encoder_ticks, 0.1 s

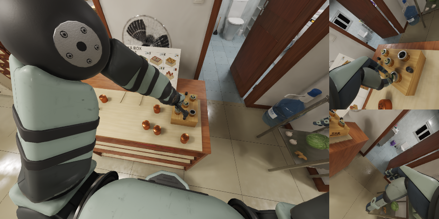R joints 157 1 -82 118 -66 -21 -30, 345 -461 287, 1 0 -100, 100 -4 1, 81, tips 13 -10 103, 18 89 104, 3 90 105, -11 90 102. L joints 151 -10 26 117 7 6 1, 476 6 152, 1 0 -100, -92 39 0, 5, tips 13 -27 104, 13 -54 106, 5 -37 59, -8 -35 53. Torso joints 711. Base. Head 11 54. Camera 125 12 614, 57 11 -81, 19 -98 0
3830,2059,1119,3393,1293,1814,1706,81,13,-10,103,18,89,104,3,90,105,-11,90,102,3761,1934,2348,3384,2126,2111,2061,5,13,-27,104,13,-54,106,5,-37,59,-8,-35,53,711,0,0,2048,2170,2666

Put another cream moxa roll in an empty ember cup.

3830,2059,1119,3394,1293,1815,1705,81,13,-10,103,18,89,104,3,90,105,-11,90,102,3697,1916,2454,3277,2242,2065,2081,2,13,-30,104,13,-51,105,5,-36,59,-8,-34,53,711,0,0,2048,2170,2666
